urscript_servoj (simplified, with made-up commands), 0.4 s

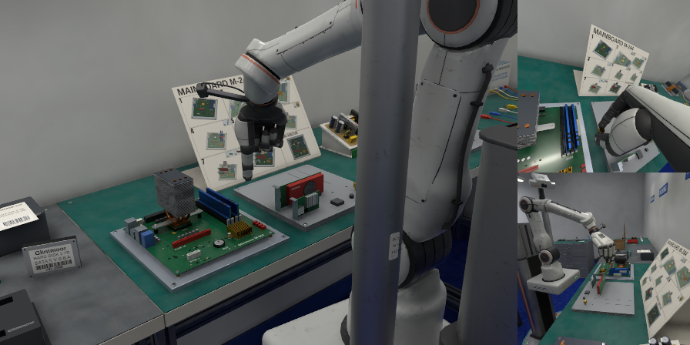R joints -10 -19 131 -44 46 50, 512 29 118, 5 8 -100, 86 -50 0, 1, tips 21 51 176, 23 83 178, 9 64 89, -14 60 80, -31 59 73. Torso joints 423. Base. Camera -427 494 534, 82 -43 -38, -48 -88 -4
servoj([-0.1796, -0.3234, 2.2864, -0.7655, 0.8004, 0.8790])
rq_move(253)
set_thumb([0.021, 0.051, 0.176])
set_index([0.023, 0.083, 0.178])
set_middle([0.009, 0.064, 0.089])
set_ring([-0.014, 0.060, 0.080])
set_little([-0.031, 0.059, 0.073])
set_torso([0.423])
set_base([0.000, 0.000, 0.0000])

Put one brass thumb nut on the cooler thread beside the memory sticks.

servoj([-0.0981, -0.2547, 2.2399, -0.2053, 0.6063, 0.1338])
rq_move(255)
set_thumb([0.022, 0.061, 0.173])
set_index([0.024, 0.073, 0.175])
set_middle([0.009, 0.063, 0.089])
set_ring([-0.014, 0.061, 0.080])
set_little([-0.030, 0.059, 0.073])
set_base([0.000, 0.000, -0.0001])
